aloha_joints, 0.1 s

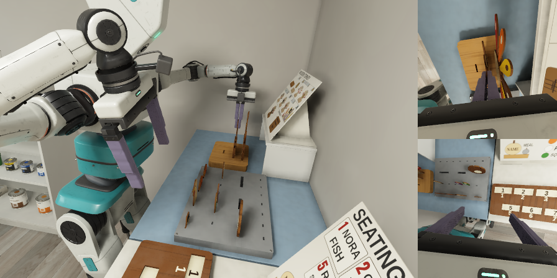R joints 133 83 -92 125 -57 102 -129, 314 -294 280, 17 25 -95, 3 -97 -25, 128. L joints 102 75 -92 100 -80 96 -61, 425 403 141, 1 -11 -99, 100 6 0, 3. Torso joints 381. Base. Camera 529 -724 531, -19 90 -39, 97 24 7
[1.785, 1.317, -1.613, 1.740, -1.394, 1.672, -1.068, 0.03, 2.328, 1.446, -1.604, 2.181, -1.000, 1.773, -2.256, 1.00, 0.381, 0.000, 0.000, 0.000]

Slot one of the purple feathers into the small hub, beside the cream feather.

[1.775, 1.321, -1.616, 1.748, -1.399, 1.658, -1.066, 0.00, 2.328, 1.446, -1.604, 2.181, -1.000, 1.773, -2.256, 1.00, 0.381, 0.000, 0.000, 0.000]
